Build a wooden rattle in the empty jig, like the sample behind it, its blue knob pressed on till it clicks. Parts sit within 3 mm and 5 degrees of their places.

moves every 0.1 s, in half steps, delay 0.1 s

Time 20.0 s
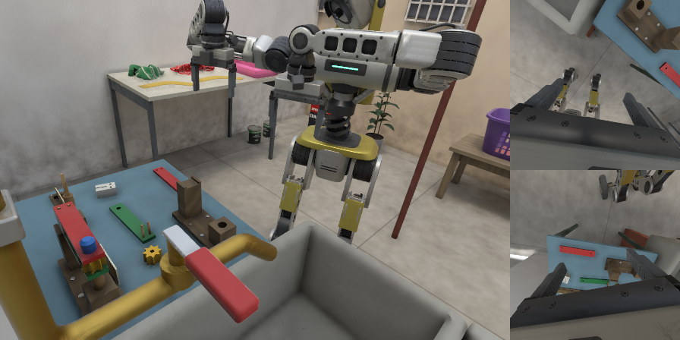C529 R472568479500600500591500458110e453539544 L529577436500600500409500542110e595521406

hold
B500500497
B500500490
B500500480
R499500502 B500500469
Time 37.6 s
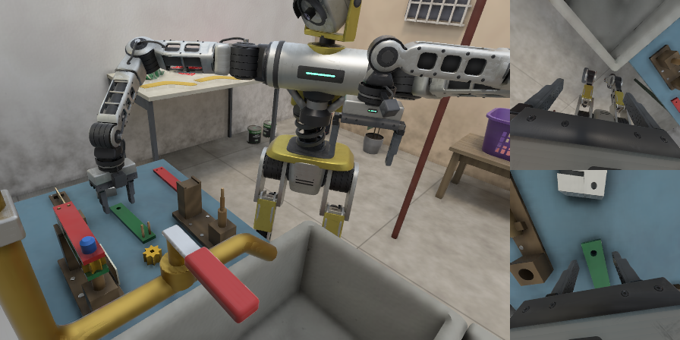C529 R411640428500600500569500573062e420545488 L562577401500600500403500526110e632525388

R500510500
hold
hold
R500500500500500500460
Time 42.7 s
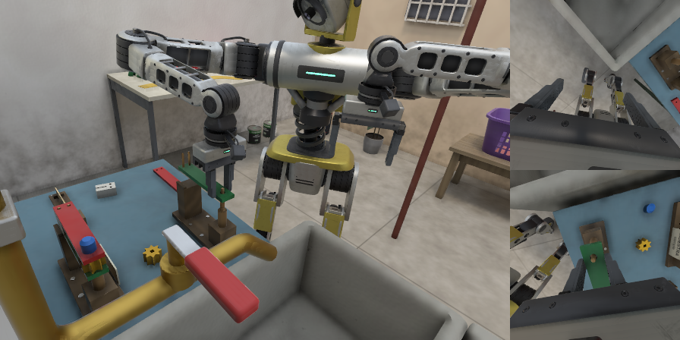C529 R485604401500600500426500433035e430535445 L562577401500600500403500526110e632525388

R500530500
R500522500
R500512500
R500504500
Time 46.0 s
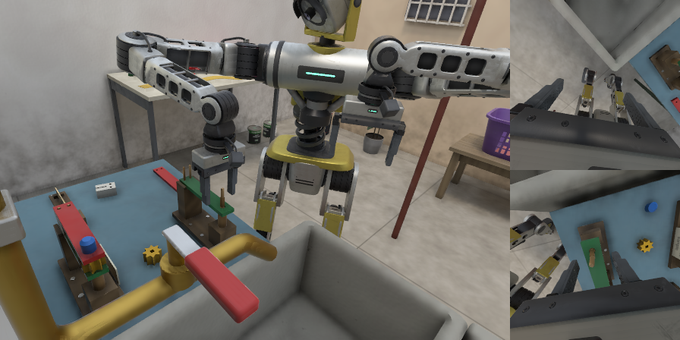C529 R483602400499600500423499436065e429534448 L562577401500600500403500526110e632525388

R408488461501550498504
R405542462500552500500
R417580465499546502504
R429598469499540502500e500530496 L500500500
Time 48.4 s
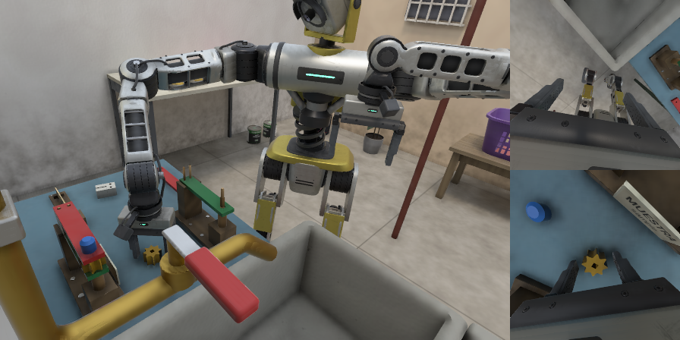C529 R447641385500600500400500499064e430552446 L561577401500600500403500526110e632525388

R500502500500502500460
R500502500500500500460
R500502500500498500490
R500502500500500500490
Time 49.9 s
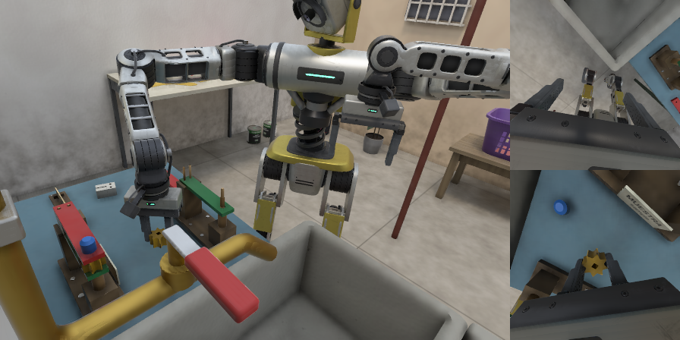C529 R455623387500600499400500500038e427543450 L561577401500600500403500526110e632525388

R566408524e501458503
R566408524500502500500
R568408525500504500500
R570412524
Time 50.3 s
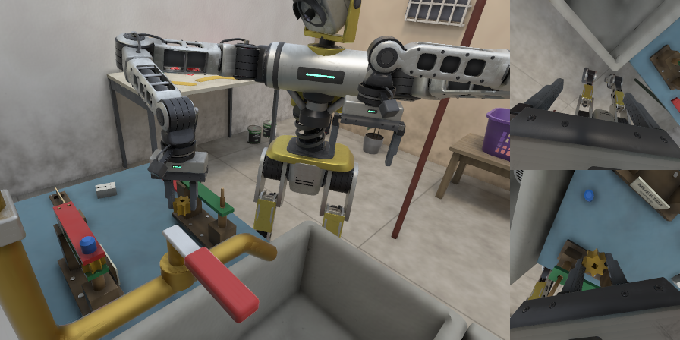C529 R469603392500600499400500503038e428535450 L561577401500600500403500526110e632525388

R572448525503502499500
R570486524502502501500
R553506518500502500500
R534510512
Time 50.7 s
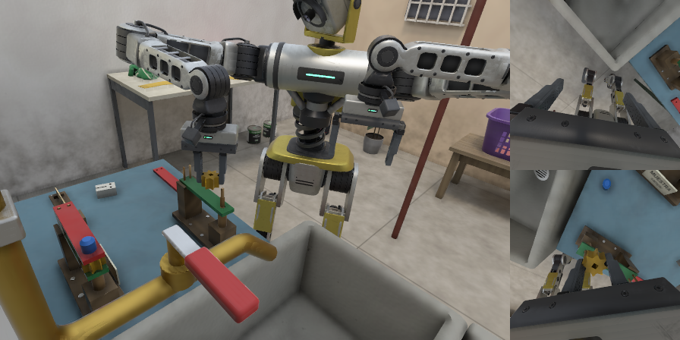C529 R484594398499600500400499505038e431531445 L561577401500600500403500526110e632525388

R517508506501502498500
hold
hold
hold
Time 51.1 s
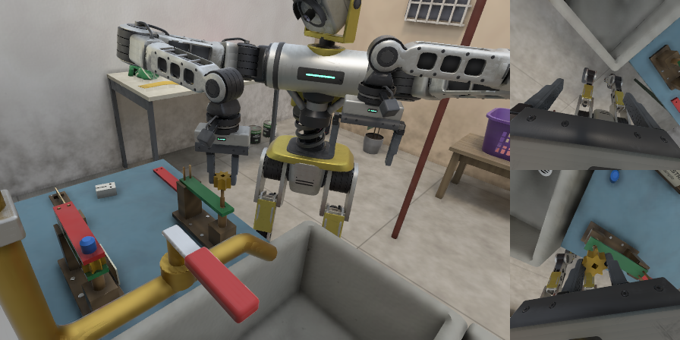C529 R487595399500600500400500506038e432532444 L561577401500600500403500526110e632525388

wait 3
R500504500
R498510499
R500512500
R500514500
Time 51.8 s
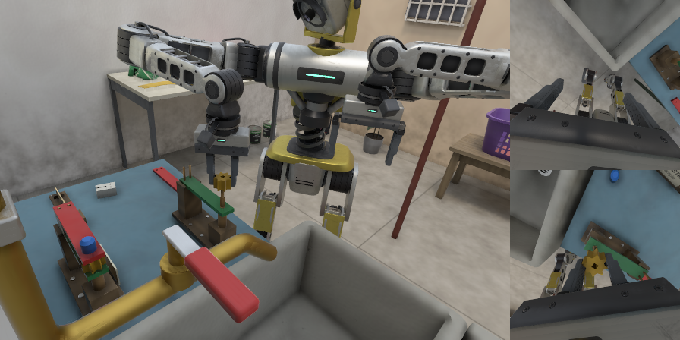C529 R487597399500600500400500506038e432532444 L561577401500600500403500526110e632525388

R500522500
R500530500e503508495
R500534500e503506495
R500534500
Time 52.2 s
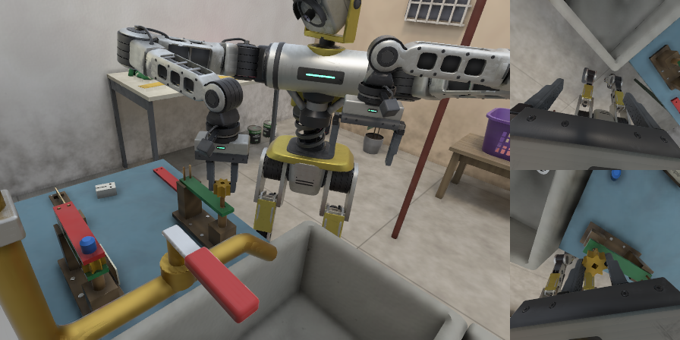C529 R487602399500600500400500506038e432534443 L561577401500600500403500526110e632525388

R500534500
R500530500
R500522500
R500512500
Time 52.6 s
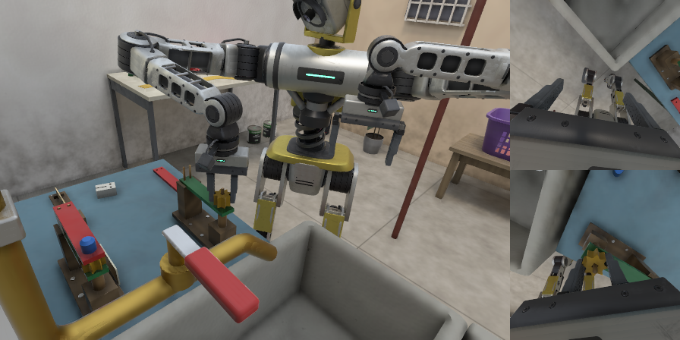C529 R487609399500600500400500506038e432537442 L561577401500600500403500526110e632525388

R500506500
hold
hold
R500500500500500500523
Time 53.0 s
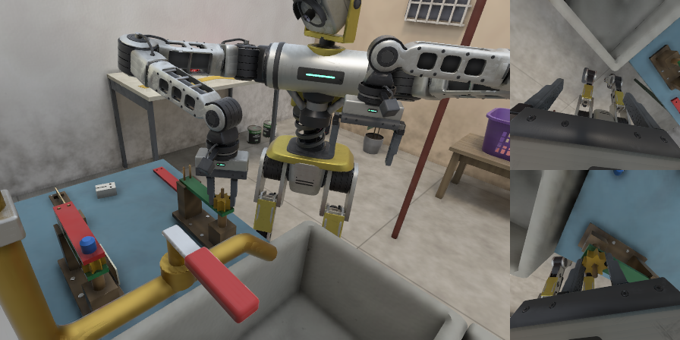C529 R487610399500600500400500506038e432537442 L561577401500600500403500526110e632525388

hold
hold
hold
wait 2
R500480500
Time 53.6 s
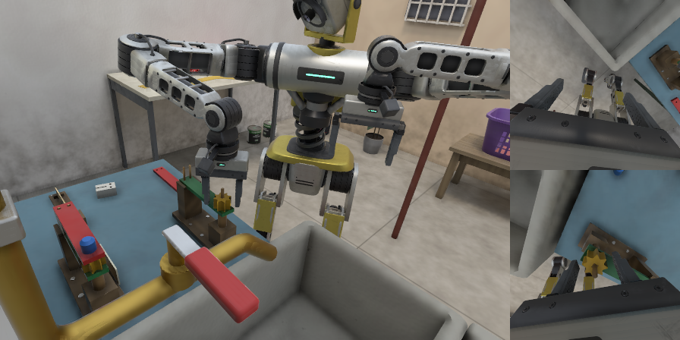C529 R487610399500600500400500506061e432537442 L561577401500600500403500526110e632525388

R497456501
R477434507500506500500
R451426515500514500503
R419452526500524500500
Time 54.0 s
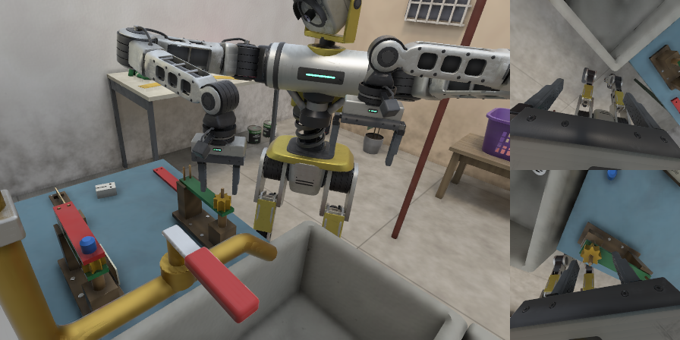C529 R482597400500600500401500511064e429533449 L562577401500600500403500526110e632525388

R396492537500530500500
R387522542500532500500
R389536543502532501500e473524600
R392542546502532501500e482526593
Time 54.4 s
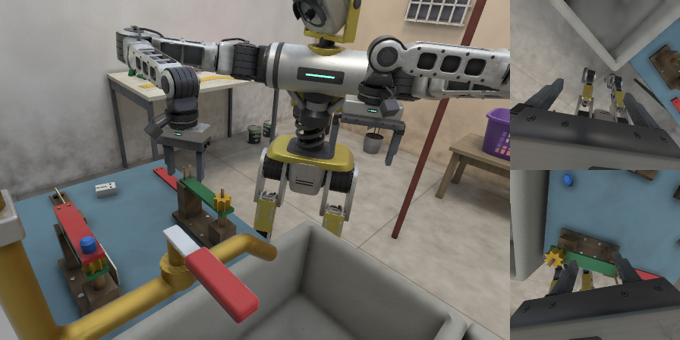C529 R459600409500600500406500533064e421537470 L561577401500600500403500526110e632525388

R394542547500530500503
R394544552499530502500
R397544555501530503500
R398542556502530501500
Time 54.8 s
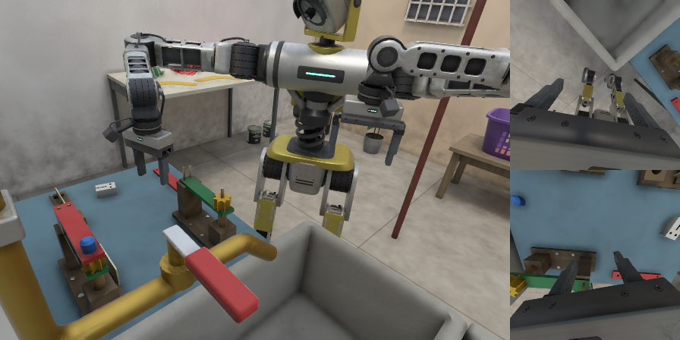C529 R436609420500600500416500554067e420543490 L561577401500600500403500526110e632525388

R399542559500530500500
R400542561500530500500e514518560
R402544562499532502503e514516551
R406546564499532502500e515514543
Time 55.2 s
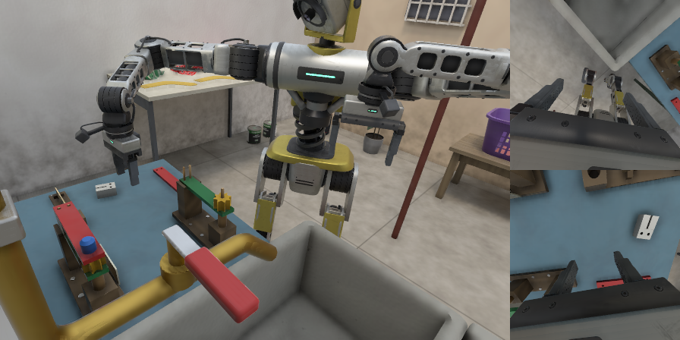C529 R414618433501600500431500572070e423547503 L561577401500600500403500526110e632526388

R408544565500532500500e511508532
R416542560500530500500e508506521
R430536551501526503500
R449528538501520503500
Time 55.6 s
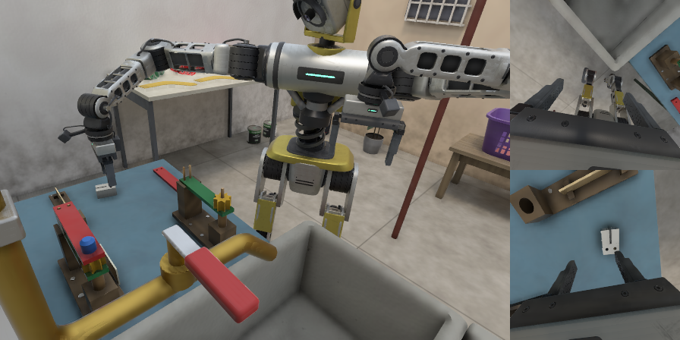C529 R396627446500600500448500586070e425548508 L561577401500600500403500526110e632525388

R468518525500512500500
R485508513500506500500
hold
hold
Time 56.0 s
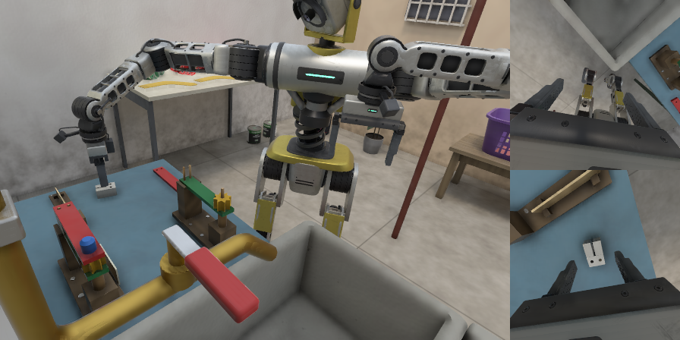C529 R392630450500600500454500589070e425548508 L561577401500600500403500526110e632525388

R501500498
hold
hold
R501520498500500500490
R503538499
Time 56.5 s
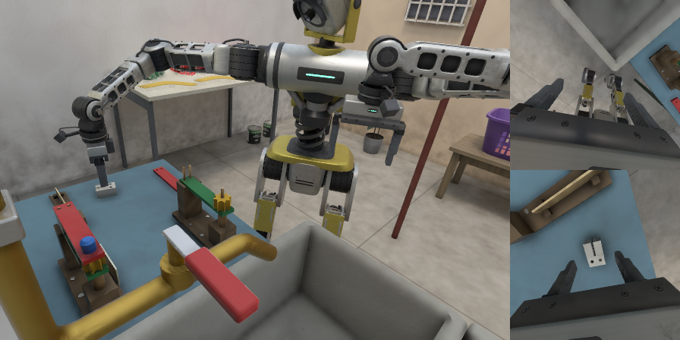C529 R392631450500600500453500588062e424548507 L562577401500600500403500526110e632525388

R503544499
R500540500
R500530500
R500518500
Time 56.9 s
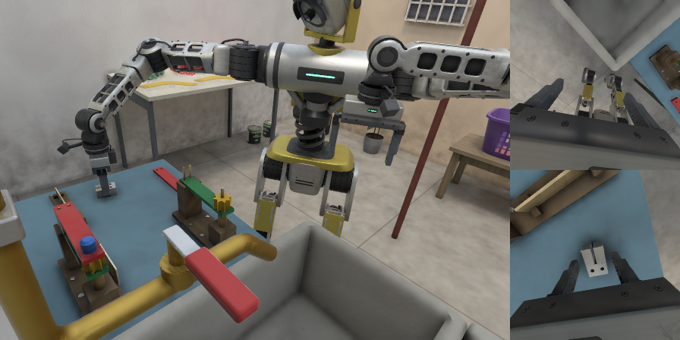C529 R392640450500600500453500589060e423547503 L561577401500600500403500526110e632525388

R500508500
hold
hold
R500500500500500500460
R500500500500500500460
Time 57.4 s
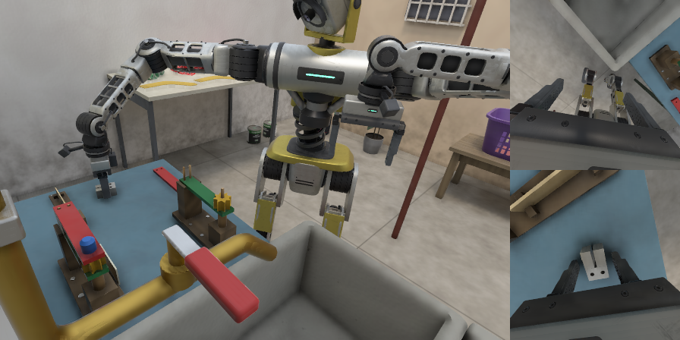C529 R392641450500600500453500588060e423547502 L561577401500600500403500526110e632525388

R500502500500500500460
R500502500500500500490
R500502500500500500490
R500502500500500500490
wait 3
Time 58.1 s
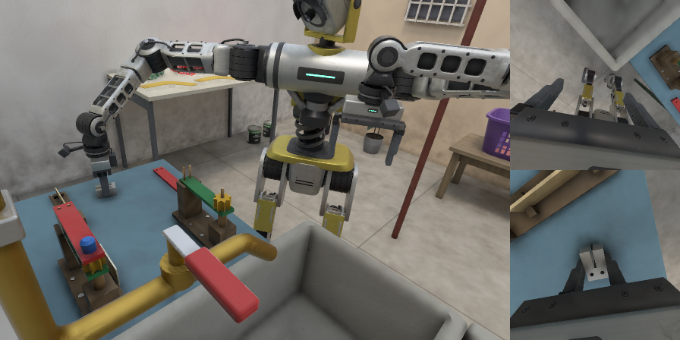C529 R392641449500600500453500589035e423547502 L562577401500600500403500526110e632525388

hold
R504476497500496500500
R512450493500488500500
R534432480500466500500
R558426466500444500500
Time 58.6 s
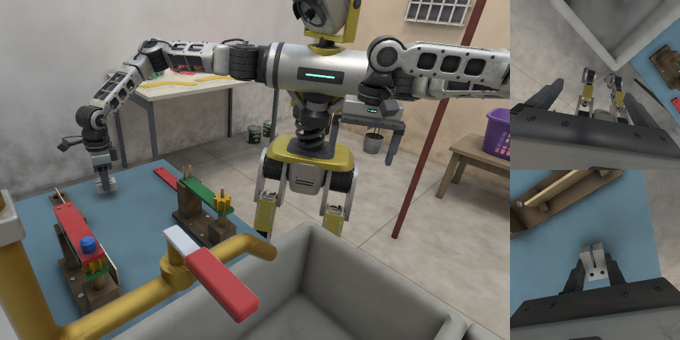C529 R396632448500600500443500582035e424547507 L561577401500600500403500526110e632525388

R573426457500430500500
R582432457500428500500
R587438457501428498500
R590440459501430498500
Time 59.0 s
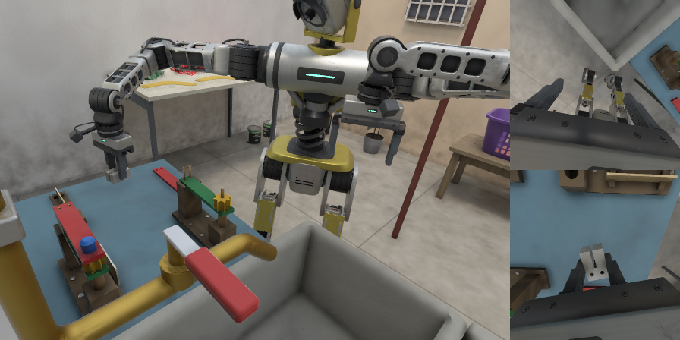C529 R413617438499600500409500542035e424547508 L561577401500600500403500526110e632525388

R591442461501432498500
R593442467500434500500
R594444469500436500500
R595446472501436498500
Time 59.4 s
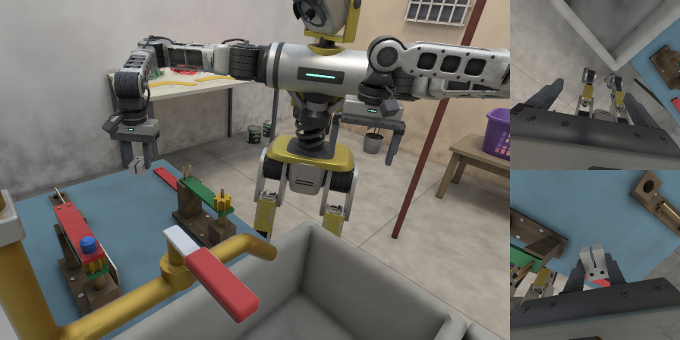C529 R433604431499600500400499493035e423545502 L561577401500600500403500526110e632525388

R599450474501436498500
R601458479501436498500
R593482486501442498500
R579506491501450498500e497486445
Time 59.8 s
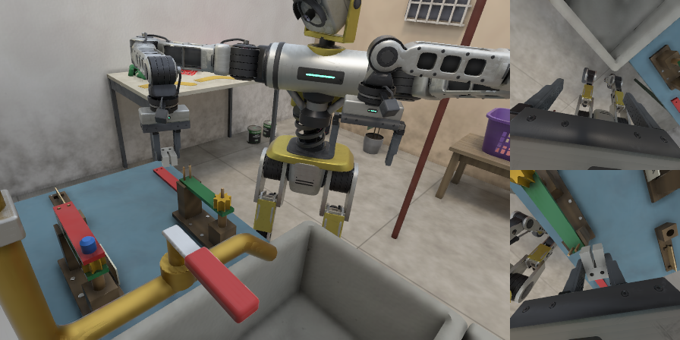C529 R454596426499600500414500448035e420543490 L562577401500600500403500526110e632525388

R559514492499464497500e499488460
R537510496498478499500e499494473
R518504500500488500500e500500487
Re499500497
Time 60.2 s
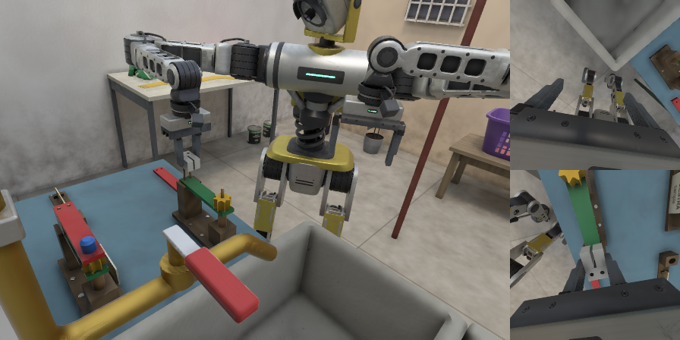C529 R463598425500600500426500433035e420541483 L561577401500600500403500526110e632525388

hold
hold
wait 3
R501506498
R501510498
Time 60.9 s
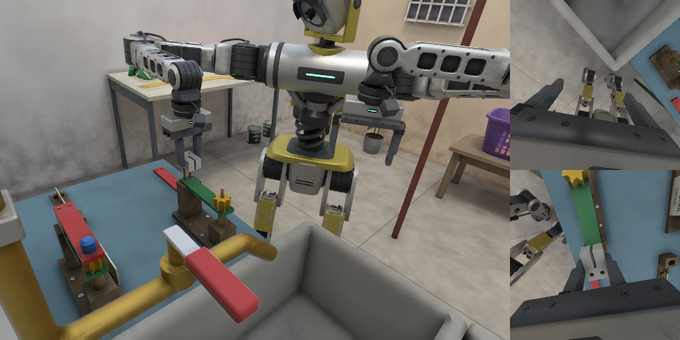C529 R463598425500600500426500432035e420541483 L561577401500600500403500526110e632525388

R500512500
R500514500
R500524500
R500532500
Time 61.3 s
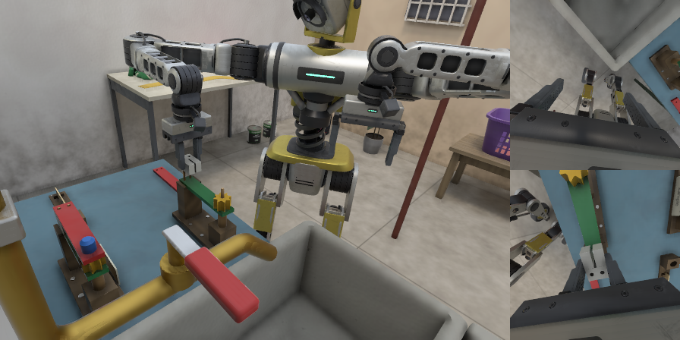C529 R463601425500600500426500432035e420542482 L561577401500600500403500526110e632525388

R500536500
R500534500
R500524500
R500514500
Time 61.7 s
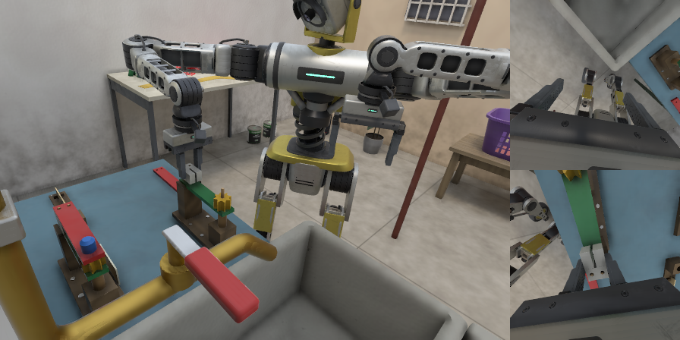C529 R463609425500600500427500432035e420544482 L561577401500600500403500526110e632525388

hold
hold
hold
R500500500500500500523
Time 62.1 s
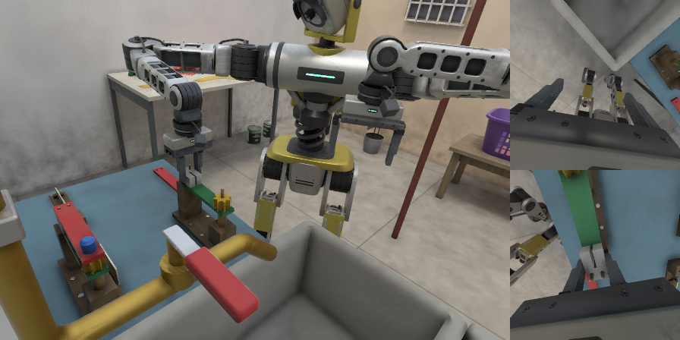C529 R463610425500600500426500432035e420544482 L561577401500600500403500526110e632525388

hold
hold
hold
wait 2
R500468500
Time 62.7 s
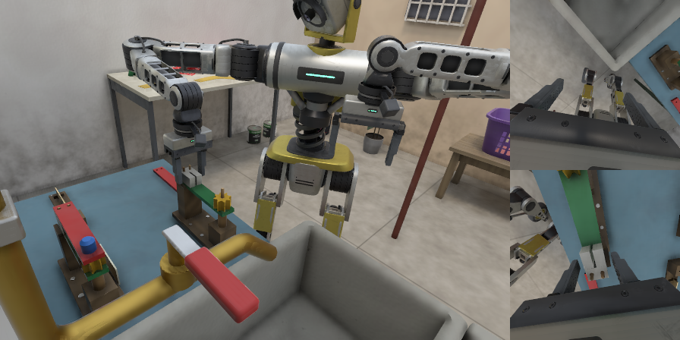C529 R463610425500600500426500432058e420544482 L561577401500600500403500526110e632525388

R492438498500500500497
R459438498
R420458496
R395488497
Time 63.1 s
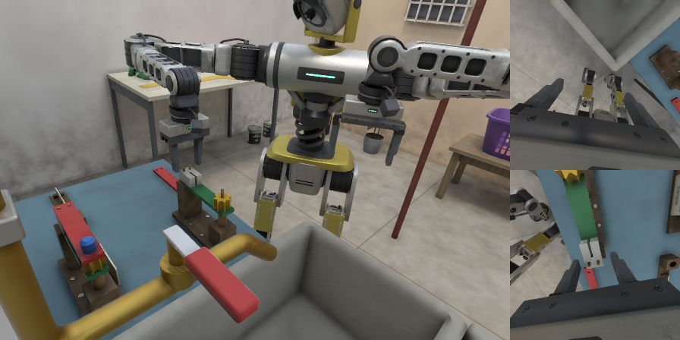C529 R457599425500600500426500432055e420543488 L562577401500600500403500526110e632525388

R385514499500500500497
R384532503
R386538504
R388540507
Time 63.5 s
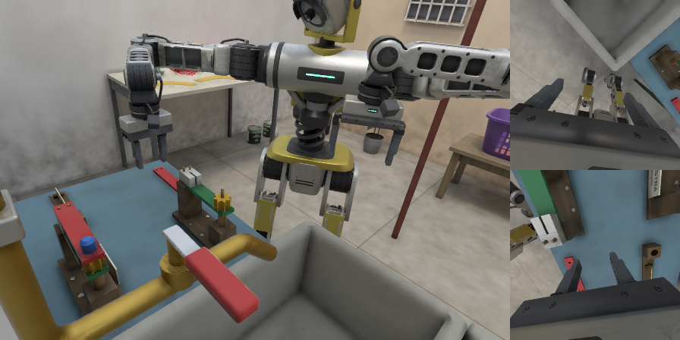C529 R433602425501600500426501432052e421544496 L561577401500600500403500526110e632525388

R387540509499500502495
R387542509
R388544512
R390544512
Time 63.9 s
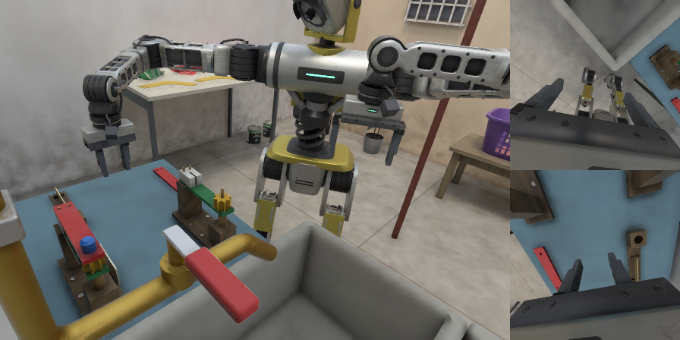C529 R411610426501600500426500432047e421545497 L561577401500600500403500526110e632525388

R389544514499500502496
R389546514e494500457 Le500502500
R394546514
R404538512499500502500
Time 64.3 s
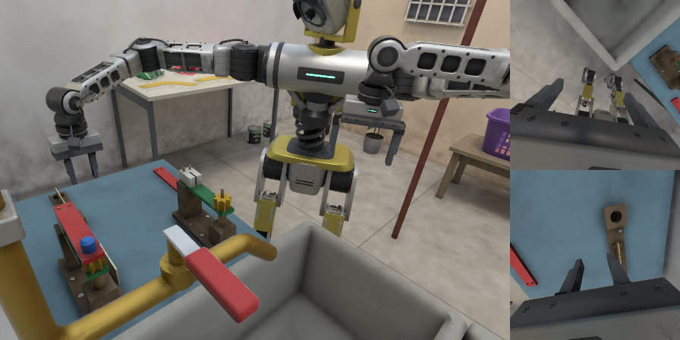C529 R385621430501600500426500433043e420545488 L561577401500600500403500526110e632525388

R421538513502500501497
R441528508
R463518503499500502500
R482508500
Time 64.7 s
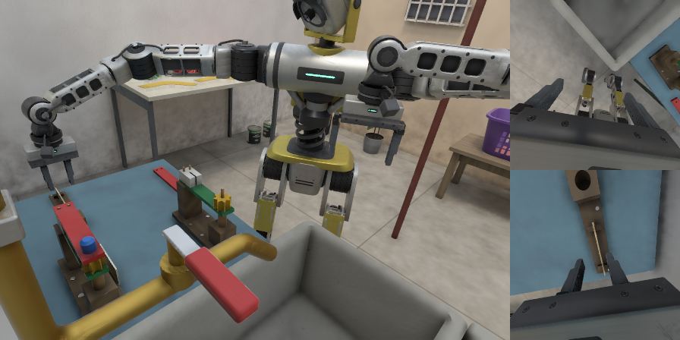C529 R369627433501600500426501433040e420549477 L561577401500600500403500526110e632525388

hold
hold
hold
hold
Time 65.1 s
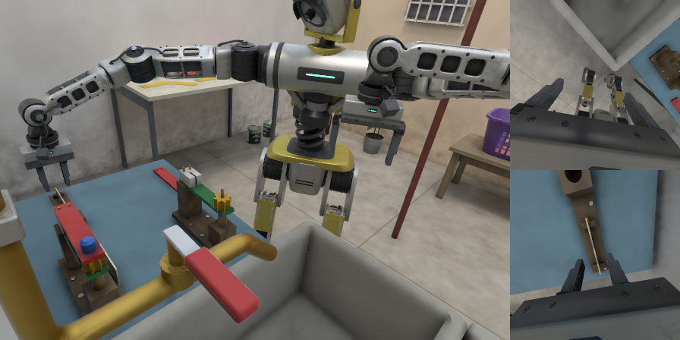C529 R368628433500600500426500433040e420549476 L561577401500600500403500526110e632525388

R500520500500500500488
R501540498
R501546498
R500540500
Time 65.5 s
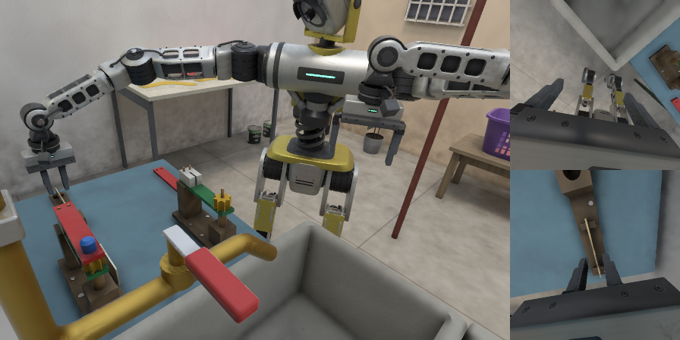C529 R368634433500600500426500433028e421552473 L561577401500600500403500526110e632525388

R500528500
R501518498
R500508500
hold
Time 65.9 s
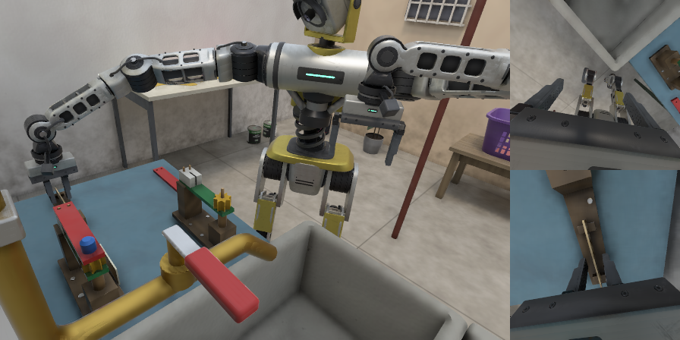C529 R368639433500600500426500433028e421555471 L561577401500600500403500526110e632525388

R500500500
R500500500500500500472
R500502500
hold
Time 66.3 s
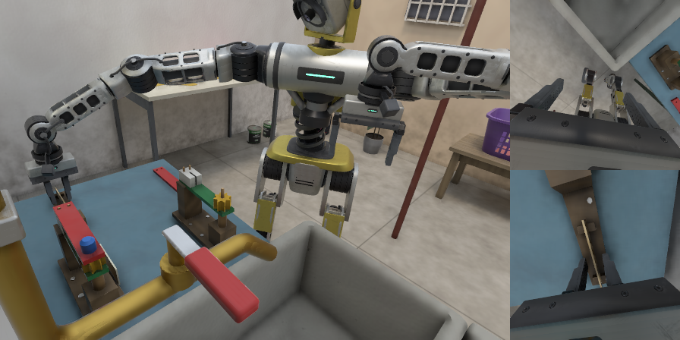C529 R368639433500600500426500433010e421555471 L561577401500600500403500526110e632525388

hold
hold
hold
R500486500
R505468498
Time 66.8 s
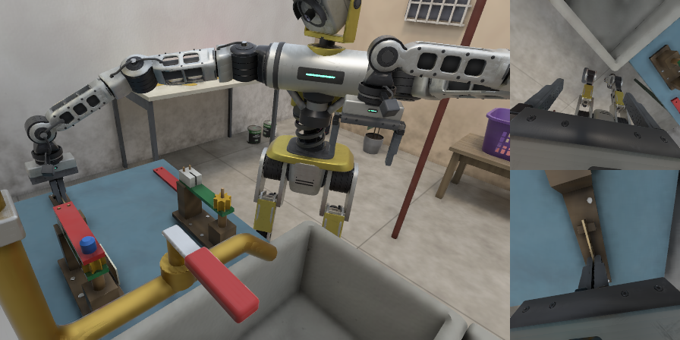C529 R368638433500600500426500433002e421554472 L561577401500600500403500526110e632525388

R526446492
R552432484
R578436475
R599450469
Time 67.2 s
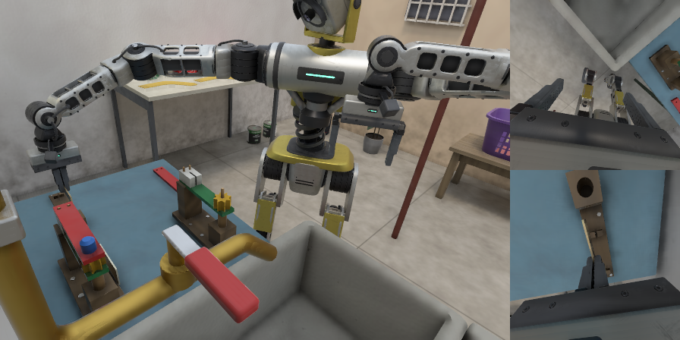C529 R378626430499600500426499433002e420547484 L561577401500600500403500526110e632525388

R610458468
R614460470
R613462471
R614464474
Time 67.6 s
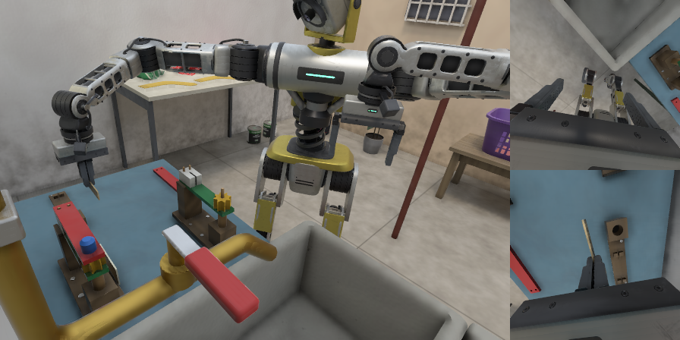C529 R402617423499600500426499433002e420545491 L561577401500600500403500526110e632525388

R614464474
R615464477
R616464479
R615464481e498486471 Le500500500
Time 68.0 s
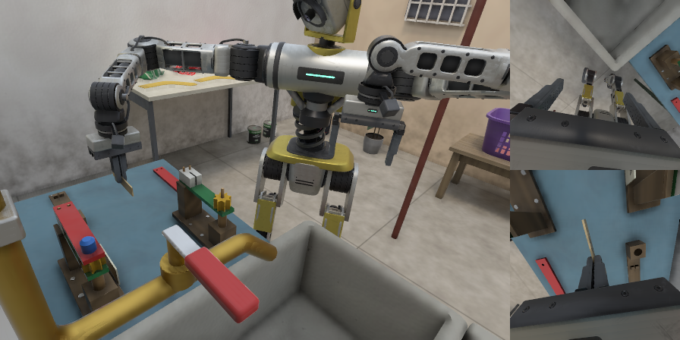C529 R426609418499600500426499433002e420544490 L561577401500600500403500526110e632525388

R616466484e498482462
R616466488e500484453
R616468493e502480448
R615468495501500498500e505478438
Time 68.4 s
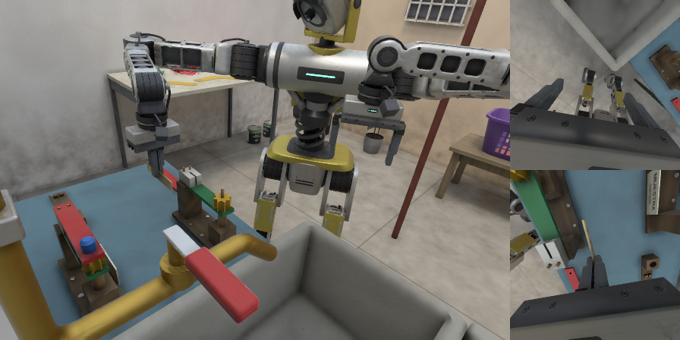C529 R451601415499600500426499433002e420540480 L561577401500600500403500526110e632526388

R605478497
R590492501
R563508503
R537520502
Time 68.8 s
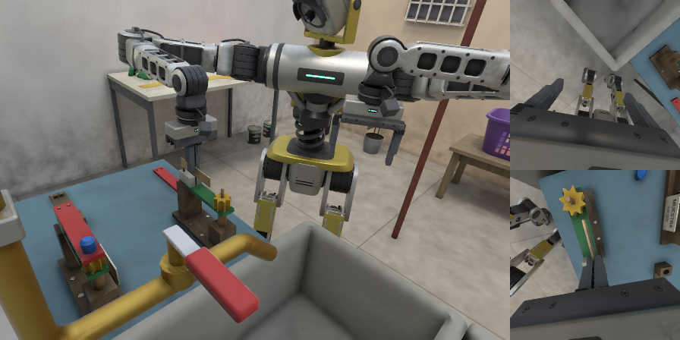C529 R470599415500600500426500433002e422537468 L562577401500600500403500526110e632526388

R515516501
hold
R500500500
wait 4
R500504500
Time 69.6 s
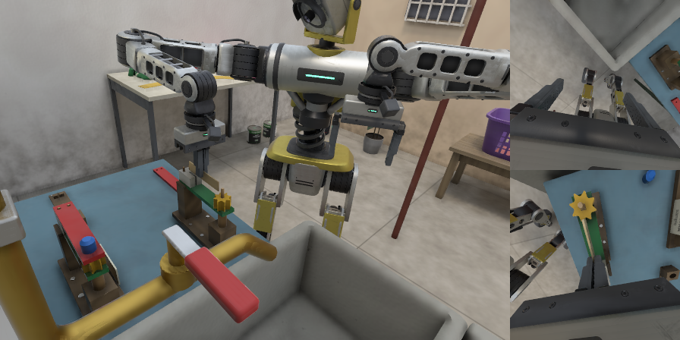C529 R472601415500600500426500433002e422538466 L561577401500600500403500526110e632526388

R500506500
R500506500
R498504499
hold
